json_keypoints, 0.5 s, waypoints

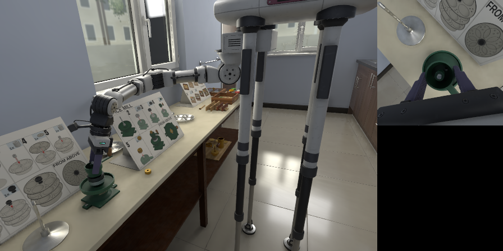R 533 614 132, 16 31 -94, 87 -49 -1, 57. Base. Camera -82 1015 515, 45 -82 -36, -88 -46 -6
{"arm": {"points": [513.2, 576.9, 244.5, 499.1, 632.6, 132.3, 566.6, 595.1, 131.8]}, "base": [0.0, 0.0, 0.000]}

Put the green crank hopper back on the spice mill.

{"arm": {"points": [513.1, 576.9, 240.5, 503.3, 630.3, 128.2, 562.4, 597.4, 127.8]}, "base": [-0.1, -0.2, 0.000]}
